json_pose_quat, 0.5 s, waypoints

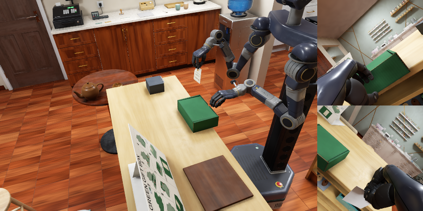R 442 -271 181, 16 6 -99, 93 34 17, 0, tips 15 38 124, 21 48 125, 4 50 124, -12 47 122, -27 49 110. L 400 -3 54, 62 13 -77, -75 -15 -64, 30, tips 15 -24 124, 21 -69 126, 4 -69 125, -12 -70 122, -27 -72 109. Base. Camera 789 1099 914, -3 -80 -60, -99 10 -7
{"right": {"position": [0.442, -0.271, 0.181], "rotation": [0.048, 0.571, 0.816, 0.070], "gripper": 0.000, "thumb": [0.015, 0.038, 0.124], "index": [0.021, 0.048, 0.125], "middle": [0.004, 0.050, 0.124], "ring": [-0.012, 0.047, 0.122], "little": [-0.027, 0.049, 0.110]}, "left": {"position": [0.400, -0.003, 0.054], "rotation": [0.264, -0.729, 0.594, -0.213], "gripper": 0.030, "thumb": [0.015, -0.024, 0.124], "index": [0.021, -0.069, 0.126], "middle": [0.004, -0.069, 0.125], "ring": [-0.012, -0.070, 0.122], "little": [-0.027, -0.072, 0.109]}, "base": [0.000, 0.000, 0.000]}

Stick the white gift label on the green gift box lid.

{"right": {"position": [0.442, -0.271, 0.182], "thumb": [0.017, 0.049, 0.120], "index": [0.020, 0.039, 0.121], "middle": [0.004, 0.046, 0.123], "ring": [-0.012, 0.048, 0.122]}, "left": {"position": [0.443, 0.005, 0.040], "rotation": [0.266, -0.732, 0.590, -0.212], "index": [0.021, -0.070, 0.126], "ring": [-0.012, -0.069, 0.122]}}
